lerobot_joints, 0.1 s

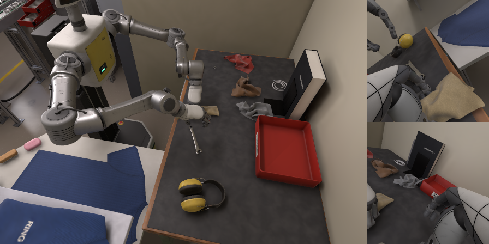R joints 77 79 -77 112 73 -41 49, 695 -282 1071, 6 20 -98, 96 26 11, 50, tips 13 18 134, 25 83 136, 7 84 136, -11 84 131. L joints 72 25 -63 90 79 -60 -7, 644 -112 944, 0 1 -100, -16 99 1, 41, tips 13 -16 134, 25 -74 136, 7 -73 135, -11 -69 131. Torso joints 718. Base. Camera 775 -879 1820, -14 61 -78, 98 22 -1
{"right_j1.pos": 77.4, "right_j2.pos": 79.3, "right_j3.pos": -77.2, "right_j4.pos": 112.4, "right_j5.pos": 72.6, "right_j6.pos": -40.9, "right_j7.pos": 49.1, "right_grip.pos": 48, "right_thumb_x.pos": 13.2, "right_thumb_y.pos": 17.6, "right_thumb_z.pos": 134.1, "right_index_x.pos": 25.1, "right_index_y.pos": 83.2, "right_index_z.pos": 135.7, "right_middle_x.pos": 6.9, "right_middle_y.pos": 84.1, "right_middle_z.pos": 135.6, "right_ring_x.pos": -11.4, "right_ring_y.pos": 84.1, "right_ring_z.pos": 131.1, "left_j1.pos": 71.9, "left_j2.pos": 25.2, "left_j3.pos": -63.3, "left_j4.pos": 89.8, "left_j5.pos": 79.1, "left_j6.pos": -59.7, "left_j7.pos": -6.7, "left_grip.pos": 40, "left_thumb_x.pos": 13.0, "left_thumb_y.pos": -16.2, "left_thumb_z.pos": 133.9, "left_index_x.pos": 24.7, "left_index_y.pos": -74.1, "left_index_z.pos": 135.7, "left_middle_x.pos": 6.7, "left_middle_y.pos": -73.5, "left_middle_z.pos": 135.0, "left_ring_x.pos": -11.4, "left_ring_y.pos": -69.1, "left_ring_z.pos": 131.3, "t1.pos": 718.4, "forward.pos": 0.0, "left.pos": 0.0, "turn_left.pos": 0.0}

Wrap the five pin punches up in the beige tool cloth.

{"right_j1.pos": 77.4, "right_j2.pos": 79.2, "right_j3.pos": -77.2, "right_j4.pos": 112.3, "right_j5.pos": 72.7, "right_j6.pos": -40.8, "right_j7.pos": 49.0, "right_grip.pos": 48, "right_thumb_x.pos": 12.8, "right_thumb_y.pos": 17.5, "right_thumb_z.pos": 134.1, "right_index_x.pos": 25.1, "right_index_y.pos": 82.8, "right_index_z.pos": 135.7, "right_middle_x.pos": 6.9, "right_middle_y.pos": 84.1, "right_middle_z.pos": 135.5, "right_ring_x.pos": -11.4, "right_ring_y.pos": 84.3, "right_ring_z.pos": 131.1, "left_j1.pos": 72.3, "left_j2.pos": 23.8, "left_j3.pos": -62.5, "left_j4.pos": 86.7, "left_j5.pos": 83.8, "left_j6.pos": -60.5, "left_j7.pos": -15.0, "left_grip.pos": 26, "left_thumb_x.pos": 14.1, "left_thumb_y.pos": -27.2, "left_thumb_z.pos": 133.0, "left_index_x.pos": 24.1, "left_index_y.pos": -68.4, "left_index_z.pos": 133.8, "left_middle_x.pos": 6.7, "left_middle_y.pos": -70.7, "left_middle_z.pos": 134.4, "left_ring_x.pos": -11.4, "left_ring_y.pos": -68.6, "left_ring_z.pos": 131.8, "t1.pos": 718.1, "forward.pos": 0.1, "left.pos": -0.2, "turn_left.pos": 0.0}
